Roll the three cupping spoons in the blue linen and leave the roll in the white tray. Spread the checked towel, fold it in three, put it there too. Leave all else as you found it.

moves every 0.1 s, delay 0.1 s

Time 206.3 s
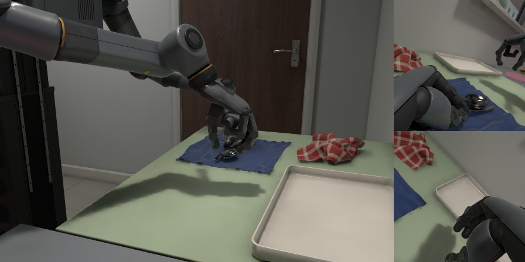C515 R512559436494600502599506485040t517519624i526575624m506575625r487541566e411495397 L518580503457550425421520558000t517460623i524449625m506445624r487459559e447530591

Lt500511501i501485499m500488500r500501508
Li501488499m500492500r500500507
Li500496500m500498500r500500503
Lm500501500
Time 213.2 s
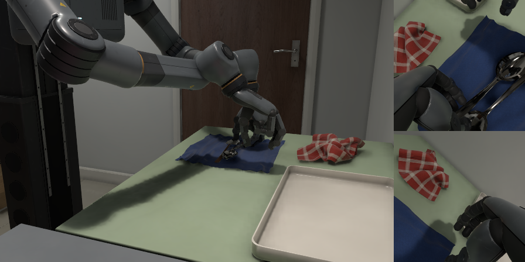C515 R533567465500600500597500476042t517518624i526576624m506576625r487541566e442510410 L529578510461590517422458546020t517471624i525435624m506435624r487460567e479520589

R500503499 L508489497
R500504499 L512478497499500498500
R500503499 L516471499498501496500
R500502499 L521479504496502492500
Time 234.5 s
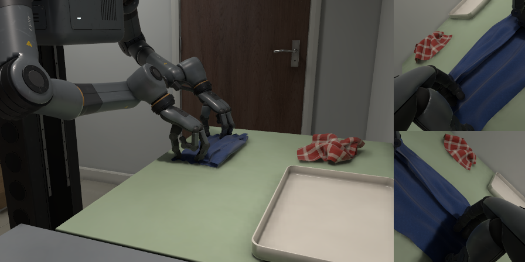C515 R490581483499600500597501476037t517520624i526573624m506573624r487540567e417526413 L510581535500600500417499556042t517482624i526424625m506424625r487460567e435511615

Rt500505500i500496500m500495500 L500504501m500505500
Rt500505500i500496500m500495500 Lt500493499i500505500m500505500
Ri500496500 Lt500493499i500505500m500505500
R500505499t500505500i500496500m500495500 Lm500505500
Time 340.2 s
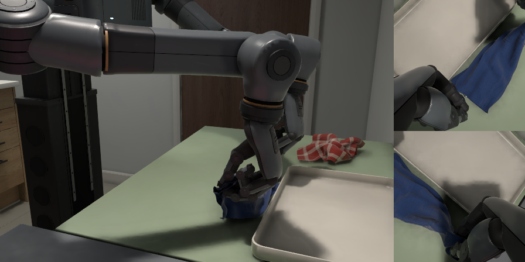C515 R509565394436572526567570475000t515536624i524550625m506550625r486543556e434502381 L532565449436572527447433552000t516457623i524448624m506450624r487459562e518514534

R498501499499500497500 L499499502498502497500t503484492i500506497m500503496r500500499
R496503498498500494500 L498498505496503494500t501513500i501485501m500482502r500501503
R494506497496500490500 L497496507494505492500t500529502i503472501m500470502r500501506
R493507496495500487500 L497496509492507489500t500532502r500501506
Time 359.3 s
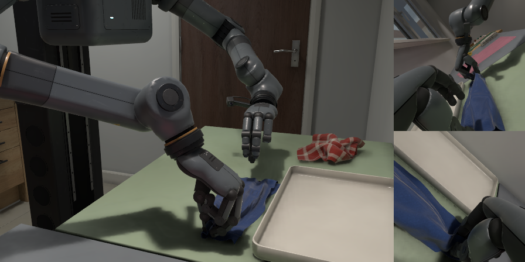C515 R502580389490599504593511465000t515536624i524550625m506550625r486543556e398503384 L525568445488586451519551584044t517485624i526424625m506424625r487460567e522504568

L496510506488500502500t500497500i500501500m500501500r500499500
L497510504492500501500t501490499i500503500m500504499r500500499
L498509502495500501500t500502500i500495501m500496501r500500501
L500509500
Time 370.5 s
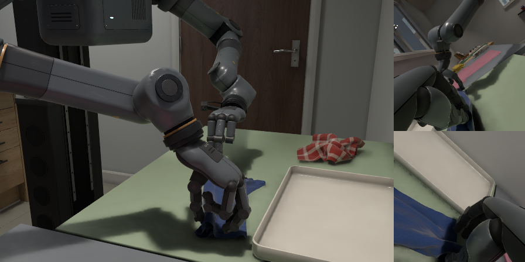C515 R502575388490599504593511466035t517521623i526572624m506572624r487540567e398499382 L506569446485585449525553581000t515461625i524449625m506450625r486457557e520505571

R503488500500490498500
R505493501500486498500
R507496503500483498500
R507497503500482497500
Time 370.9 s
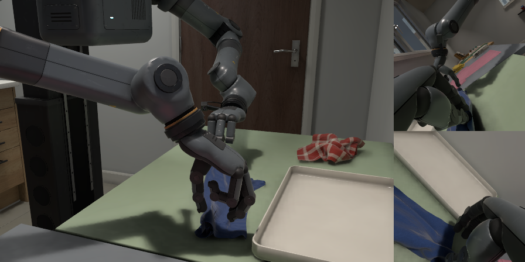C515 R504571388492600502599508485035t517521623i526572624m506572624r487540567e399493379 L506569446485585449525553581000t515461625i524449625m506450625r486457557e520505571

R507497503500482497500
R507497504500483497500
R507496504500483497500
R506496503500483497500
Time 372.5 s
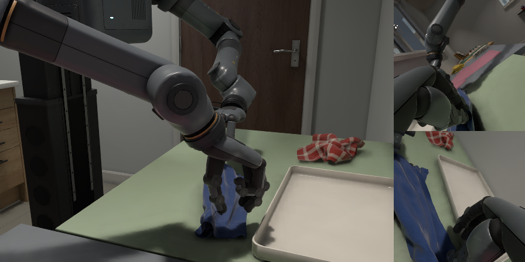C515 R510573391499600499590501544028t517525623i526571624m506570624r487540566e411484374 L506569446485585449525553581000t515461625i524449625m506450625r486457557e520505571

R503512501500484500500t500501500i500499500m500499500r500500501
R502512501500486500500t501509498i500495499m500495499r500500499
R502510502500489500500t499490502i500504501m500504501r500500501
R501510501500494500500i500502501m500503501
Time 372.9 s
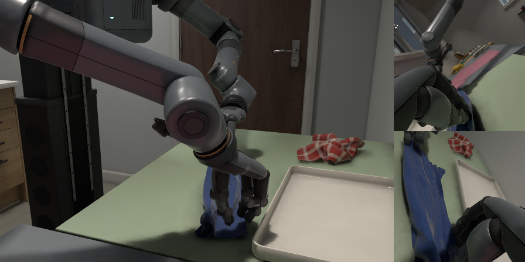C515 R511578391499600500579501561016t517533622i525566624m506565623r487540566e416488374 L506569446485585449525553581000t515461625i524449625m506450625r486457557e520505571

R500510500500497500500r500500501
R500507500t500496501
hold
hold
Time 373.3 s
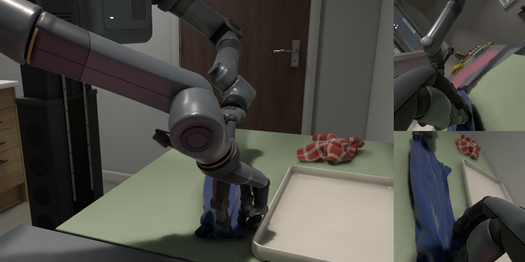C515 R512581391500600500577501564028t517524624i525569625m506569624r487540567e417490375 L506569446485585449525553581000t515461625i524449625m506450625r486457557e520505571

hold
R500501500
R500502500
R499503500
R499504500i500501500
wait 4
Rt500505500i500496500m500495500
R499503500
Rt500505500m500495500
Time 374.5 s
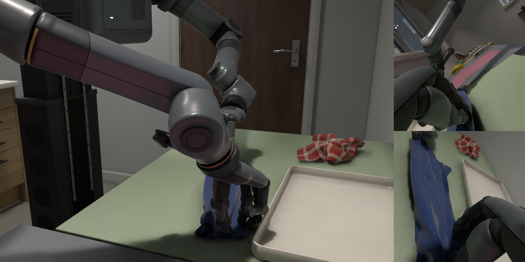C515 R511581391500600499577501563025t516526624i525567624m506567625r487540567e417490375 L506569446485585449525553581000t515461625i524449625m506450625r486457557e520505571

Rt500505500i500496500m500495500
Ri500496500m500495500
Rt500505500i500496500m500495500
R500504500t501505500i500496500m500495500
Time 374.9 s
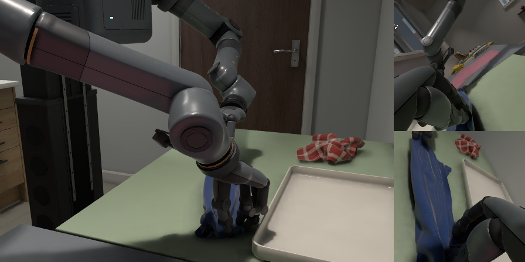C515 R511581391500600499577501563015t516530624i525563624m506560625r487540567e417490375 L506569446485585449525553581000t515461625i524449625m506450625r486457557e520505571

Rt501505500i500496500m500495500
Rt500505500i500496500m500495500
R499503500t500506500i500496500m500495500
Rt500506500i500496500m500495500
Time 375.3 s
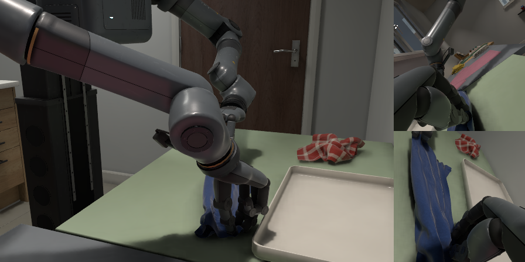C515 R511581391499600499577501563005t516535624i524558624m506555625r487540567e417490375 L506569446485585449525553581000t515461625i524449625m506450625r486457557e520505571

Rt500506500i500496500m500495500
Rt501507500i500495500m500494500
Rt501507499i500495500
Rt501503499i500495500m500498499
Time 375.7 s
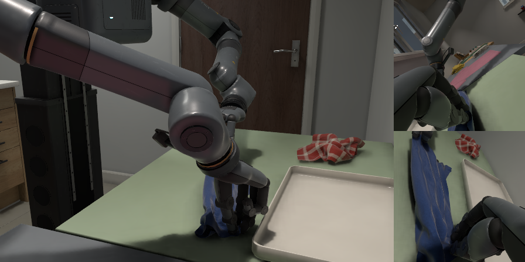C515 R511581391500600499577501563000t516538625i524554625m506551626r487540567e417490375 L506569446485585449525553581000t515461625i524449625m506450625r486457557e520505571

Ri499494499
Rt502521493i499493497m500490495r500500499
Rt504534485i499487493m500483490r500500497
Rt507544477i499482490m500478487
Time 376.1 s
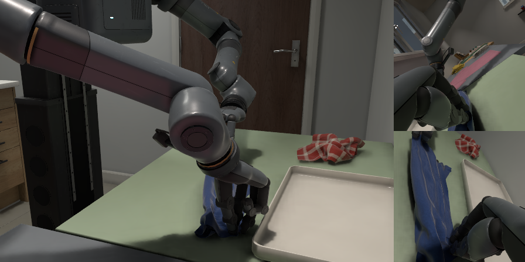C515 R511581391500600499577501563000t516538625i524550625m506551626r487540566e417490375 L506569446485585449525553581000t515461625i524449625m506450625r486457557e520505571

Rr500500497
Rr500500497
Rr500500497
Rr500500497
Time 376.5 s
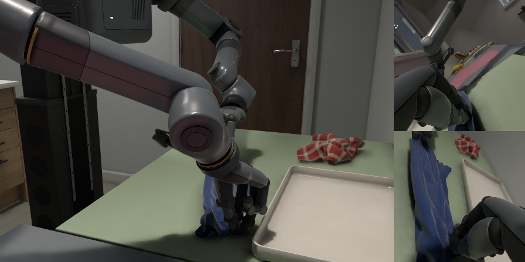C515 R511581391500600499577501563000t516540625i524547623m506551626r487540562e417490375 L506569446485585449525553581000t515461625i524449625m506450625r486457557e520505571

Rr500500497
hold
R499497500500501500500r500501498
R497492501500504500500r500501498
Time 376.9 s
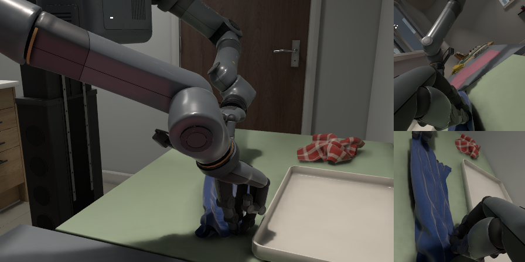C515 R511581391500600499577501563000t516540625i524547623m506551626r487540559e416490375 L506569446485585449525553581000t515461625i524449625m506450625r486457557e520505571

R496486502501506500500
R493481503501507500500r500501499
R491479503500507500500
R489479505500507500500r500501499
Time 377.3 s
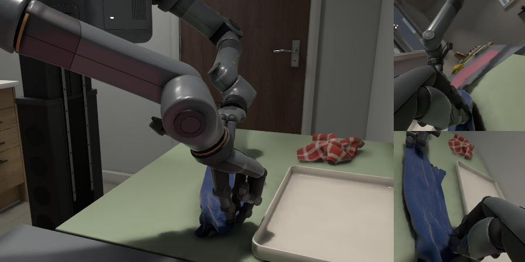C515 R509574392500600500583500556000t516540625i524547623m506551626r487542557e411483373 L506569446485585449525553581000t515461625i524449625m506450625r486457557e520505571

R487480507500508500500r500501499
R484480508500508500500
R484483508501506500500
R486486507501505500500
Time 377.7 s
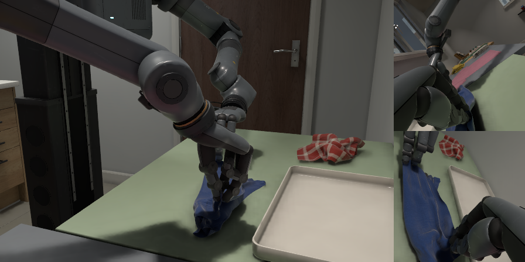C515 R504566395500600500588500547000t516540624i524547623m506551626r486543556e406475373 L506569446485585449524553581000t515461625i524449625m506450625r486457557e520505571

R491491505
R496497503500501500500
hold
hold
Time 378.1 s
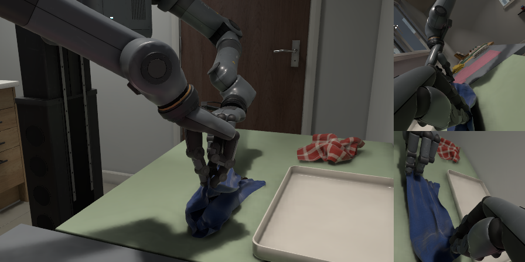C515 R500562397500600500590500543000t516540624i524547623m506551626r486543556e402469373 L506569446485585449525553581000t515461625i524449625m506450625r486457557e520505571

hold
hold
R492500503500503500500 L498501502e499501501
R484501506500505500500 L495502503501499500500e498501503
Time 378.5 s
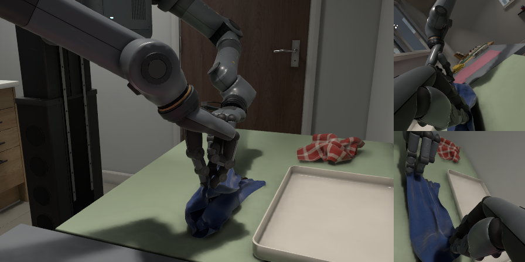C515 R500562397500600500591500542000t516540624i524547623m506551626r486543556e402469373 L506569446485585449525553581000t515461625i524449625m506450625r486457557e520505571

R478502509500505500500 L492503503e496503504
R477503511500506500500 L491502503501499499500e492507505
R477505511500506500500 L491502503e486513507
R478507511500506500500 L492502503501498500500e482517509
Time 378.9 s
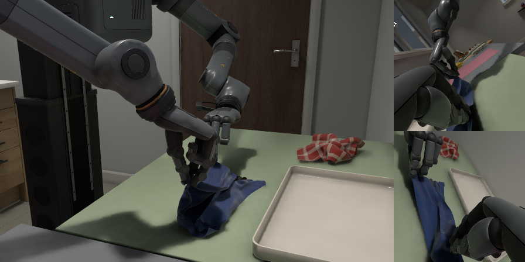C515 R489563402499600500594500533000t516540624i524547623m506551626r486543556e395465376 L502570448486586450524551582000t515461625i524449625m506450625r486457557e516508573

R480509510500505500500 L493504503501498500500e482517508
R482511509500505500500 L494504503501498499500e482515507
R483511508500505500500 L494504504501498499500e483513506
R483512507500504500500 L494505504502499500500e485511505
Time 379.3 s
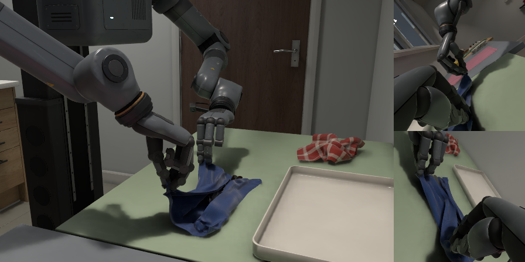C515 R481568406499600500597501525000t516541624i524548623m506551626r486543556e387470379 L499572450488587452522550584000t515461625i524449625m506450625r486457557e509515577

R485512505500504500500i499485492 L495505503502499500500e486510504
R488512504500504500500 L496505503501498500500e488508503
R491512504500503500500 L496505503501498500500
R494510503 L497504502501499499500
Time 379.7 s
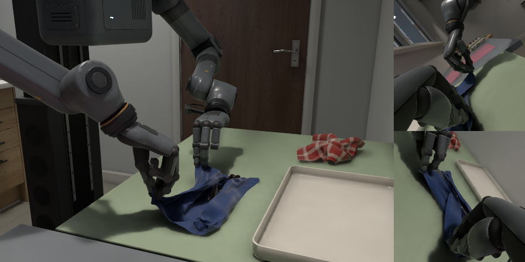C515 R475573408499600500598500520000t516541624i524548623m506551626r486543556e380476383 L497574451489588454520548586000t515461625i524449625m506450625r486457557e504518578

R496505502500501500500 L498502501
hold
hold
R501500500
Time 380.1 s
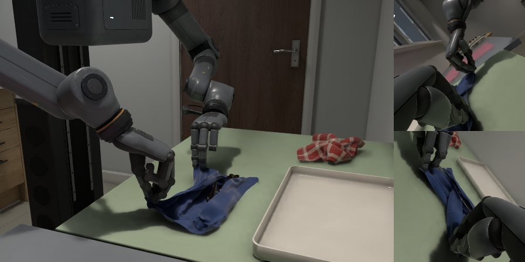C515 R474574409499600500598500519000t516541624i524548623m506551626r486543556e378478384 L497575451490588454520547586000t515461625i524449625m506450625r486457557e502519579

L500501501
L498503501501500500500
L497506502502500500500
L496506502502500500500
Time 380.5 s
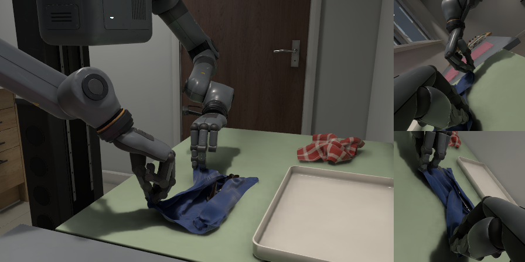C515 R474574409499600500598500519000t516541624i524548623m506551626r486543556e379478384 L496576452490589455520546587000t515461625i524449625m506450625r486457557e501520579

L496506502502500500500
hold
L499501501
hold
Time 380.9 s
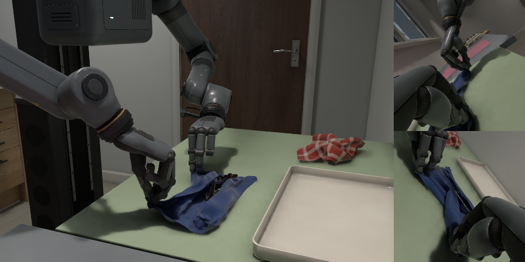C515 R474574409499600500598500519000t516541624i524548623m506551626r486543556e379478384 L495578452490590457520544587000t515461625i524449625m506450625r486457557e500521579

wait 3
Lt502490496i500504498m500500498r500501502
Lt502504499i501491500m500489500r500503506
Lt501514499i501485500m500482500r500501507
Lt502516499i502482500m500481501r500502507
Li501485499m500488500r500501505
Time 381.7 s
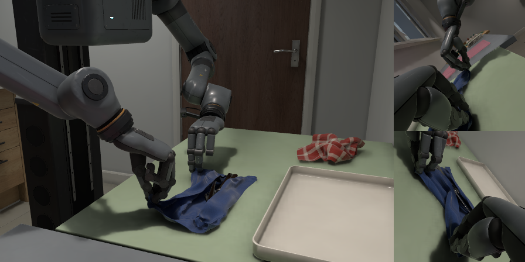C515 R474574409499600500598500519000t516541624i524548623m506551626r486543556e379478384 L495578452490590457520544587012t517468624i525440625m506437624r487459563e500521579

Lt500506500i501493499m500496500
hold
hold
hold
hold
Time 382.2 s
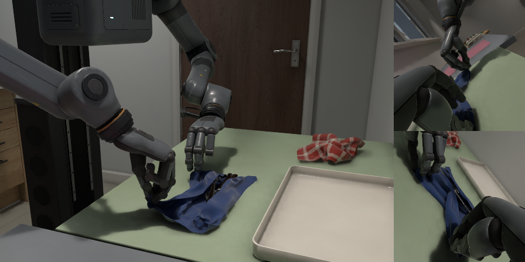C515 R474574409499600500598500519000t516541624i524548623m506551626r486543556e379478384 L495578452490590457520544587030t517477624i526430624m506430624r487460566e500521579

L502499503
L503497507
L503496509
L505495509
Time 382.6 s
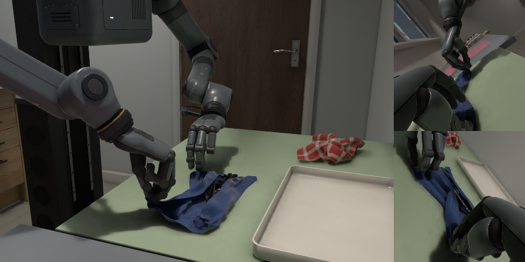C515 R474574409499600500598500519000t516541624i524548623m506551626r486543556e379478384 L496577455490590457520545587030t517477624i526430624m506430624r487460566e501519581

L511489509
L517481508501500499500
L523476504503497500500
L526475499506494501500
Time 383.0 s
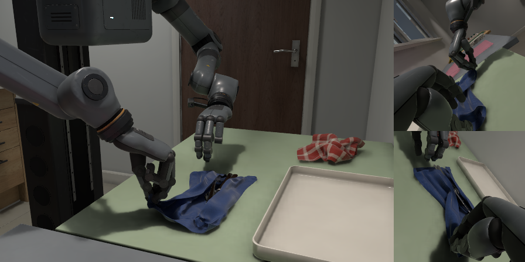C515 R474574409499600500598500519000t516541624i524548623m506551626r486543556e379478384 L503569458491590458518543589030t517477624i526430624m506430624r487460566e505513584

L524482494509490501500
L520490491511487500500
L518495490512486500500
L517496490512486500500
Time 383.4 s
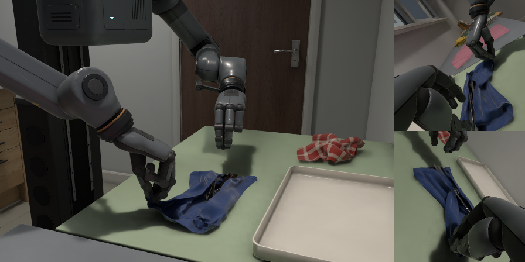C515 R474574409499600500598500519000t516541624i524548623m506551626r486543556e379478384 L513564455497596472502528596030t517477624i526430624m506430624r487460566e502519579

L517497490512487500500
L517497489512487500500
L517497489512486501500
L515496490511487501500
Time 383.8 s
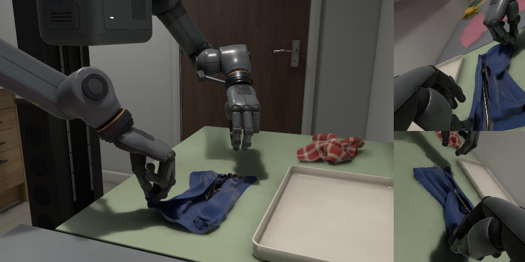C515 R474574409499600500598501519000t516541624i524548623m506551626r486543556e379478384 L521563451500599490481510598030t517477624i526430624m506430624r487460566e502524567

L511497492509490500500
L508498495506493499500
L504499498503497499500
hold
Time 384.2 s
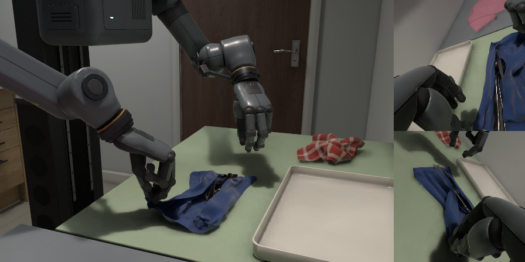C515 R474575409499600500598500519000t516541624i524548623m506551626r486543556e379478384 L524562449501600500470501596030t517477624i526430624m506430624r487460566e504525560

L500500500500500500500
hold
L499500500t500502500i500497500m500497500
L495501500500497500500t500507500i501493500m500493500
L491504499499493499500m500493500
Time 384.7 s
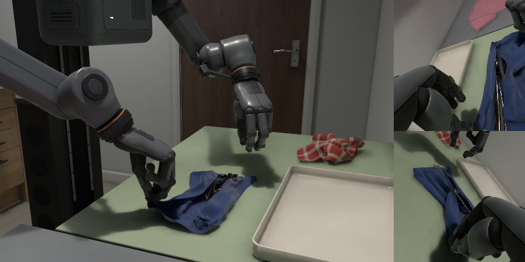C515 R474574409499600500598500519000t516541624i524548623m506551626r486543556e379478384 L524562449501600500470501595032t517478624i526428624m506429624r487460566e504525560

L486506497498489499500t500505500
L481507496497486499500
L478508496497484498500
L478508496497484497500
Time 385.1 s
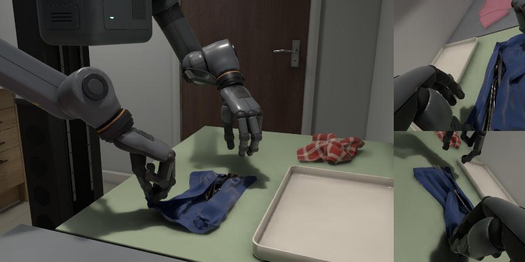C515 R474574409499600500598500519000t516541624i524548623m506551626r486543556e379478384 L516565447503600496450505587044t517483624i526423624m506423624r487460566e493532559

L479508496497485498500
L481509497497486498500
L485510496498489498500
L488511496499492499500
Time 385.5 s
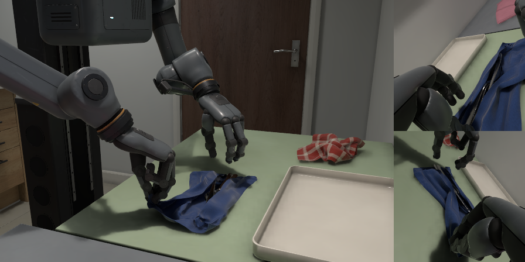C515 R474574409499600500598500519000t516541624i524548623m506551626r486543556e379478384 L508569446507600493435510575044t517483624i526423624m506423624r487460566e483536557

L493513497499496500500
L495514497500498500500
L496511497500498500500
L497510497
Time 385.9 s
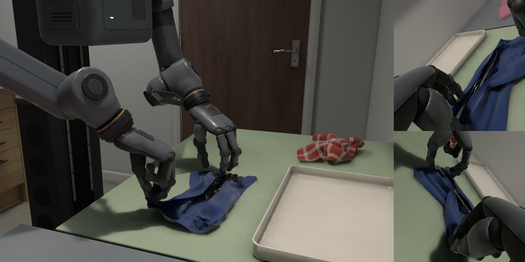C515 R474574409499600500598500519000t516541624i524548623m506551626r486543556e379478384 L505574444508599493430511570044t517483624i526423624m506423624r487460566e478538554

L498506499
L499502500
hold
hold
L500501500
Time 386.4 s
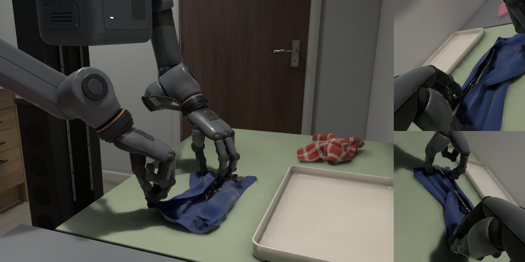C515 R474574409499600500598500519000t516541624i524548623m506551626r486543556e379478384 L505576444508599493430511570044t517483624i526423624m506423624r487460566e477538554

L500502500
L500503500
L500503500
L500502500
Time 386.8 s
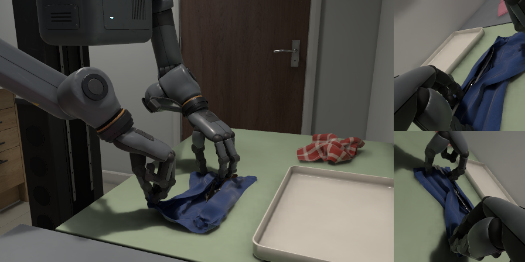C515 R474574409499600500598500519000t516541624i524548623m506551626r486543556e379478384 L505577444508599493430511570044t517483624i526423624m506423624r487460566e477538554

hold
hold
L499500501t500495500i500502500m500503500
L499500502t500493500i500504500m500505500
L498500502
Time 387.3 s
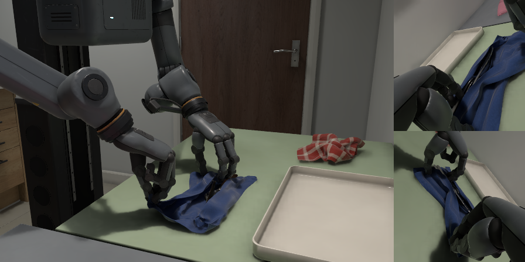C515 R474574409499600500598500519000t516541624i524548623m506551626r486543556e379478384 L504578444508599493430511570041t517482624i526423624m506424624r487460566e477538554

L498499502t500495500i500504500m500505500
L499499502t500496500i500504500m500505500
L499500502t500496500m500505500
L498500502t500496500i500504500m500505500
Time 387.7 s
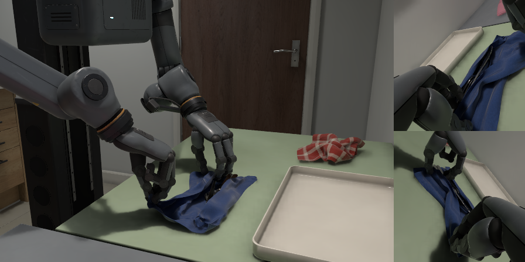C515 R474574409499600500598500519000t516541624i524548623m506551626r486543556e379478384 L504577445508599493430511570028t517475624i526429624m506431624r487460566e476538555

L498499502t500496500i500503500m500505500
Lt500496500i500504500m500505500
L498499501t500495500i500503500m500505500
L498499502t500495500i500504500m500505500
